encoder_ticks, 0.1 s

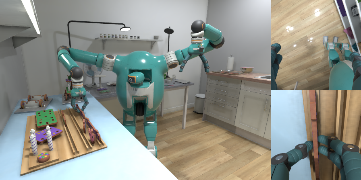R joints 80 103 -85 129 92 -67 101, 321 -376 45, 0 0 -100, 55 -84 0, 8, tips 0 -13 145, 12 12 147, -12 11 147. L joints 139 99 -99 121 -57 100 -41, 316 314 299, 0 0 -100, 0 -100 0, 126, tips 0 75 145, 12 -74 147, -12 -74 147. Torso joints 476. Base. Camera 1250 3 414, -97 -3 -25, -3 100 0
2960,3220,1077,3519,3092,1282,3193,8,0,-13,145,12,12,147,-12,11,147,3625,3174,924,3424,1400,3184,1585,126,0,75,145,12,-74,147,-12,-74,147,476,0,0,2048

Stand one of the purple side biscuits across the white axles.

2960,3220,1077,3519,3092,1282,3193,0,0,-10,145,12,7,147,-12,7,147,3625,3174,924,3424,1400,3184,1585,126,0,75,145,12,-74,147,-12,-74,147,476,0,0,2048
